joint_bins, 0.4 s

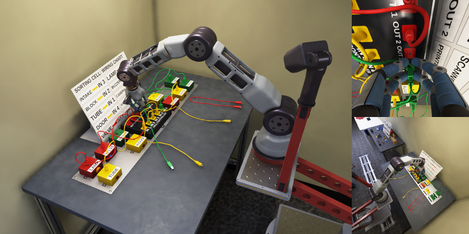R joints -5 47 76 -20 61 16, 976 -15 74, 0 -30 -95, 100 0 0, 4, tips 18 -10 147, 18 10 147, -18 12 147, -18 -12 147. Torso joints 345. Base. Camera 269 1028 930, 35 -72 -60, -91 -42 -2

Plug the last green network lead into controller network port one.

132 129 129 142 122 117 10 128 128 128 128 128 128 128 127 127 128 129 127 128 128 128 128
